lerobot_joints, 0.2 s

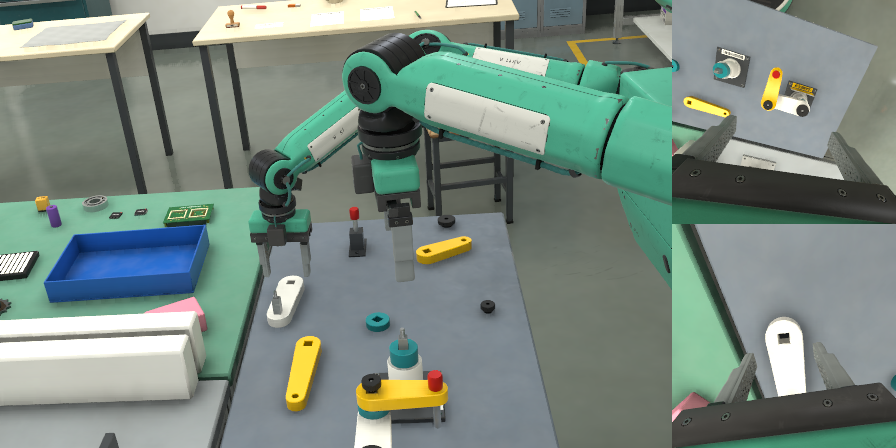R joints 103 26 -125 64 -65 69 131, 748 -247 56, 1 1 -100, -98 18 0, 68. L joints 141 44 -121 90 -55 98 -141, 567 299 399, 0 0 -100, 0 100 0, 110. Torso joints 576. Base. Camera 630 1148 888, 1 -88 -47, -99 4 -10
{"right_j1.pos": 103.0, "right_j2.pos": 25.9, "right_j3.pos": -125.2, "right_j4.pos": 64.4, "right_j5.pos": -65.3, "right_j6.pos": 69.0, "right_j7.pos": 130.6, "right_grip.pos": 62, "left_j1.pos": 141.5, "left_j2.pos": 43.6, "left_j3.pos": -121.1, "left_j4.pos": 89.7, "left_j5.pos": -55.2, "left_j6.pos": 98.2, "left_j7.pos": -141.4, "left_grip.pos": 100, "t1.pos": 576.1, "forward.pos": 0.0, "left.pos": 0.0, "turn_left.pos": 0.0}

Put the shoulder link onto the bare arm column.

{"right_j1.pos": 101.5, "right_j2.pos": 26.2, "right_j3.pos": -123.4, "right_j4.pos": 63.7, "right_j5.pos": -66.9, "right_j6.pos": 69.5, "right_j7.pos": 133.2, "right_grip.pos": 62, "left_j1.pos": 141.5, "left_j2.pos": 43.6, "left_j3.pos": -121.1, "left_j4.pos": 89.7, "left_j5.pos": -55.2, "left_j6.pos": 98.2, "left_j7.pos": -141.4, "left_grip.pos": 100, "t1.pos": 576.1, "forward.pos": 0.1, "left.pos": 0.2, "turn_left.pos": 0.0}
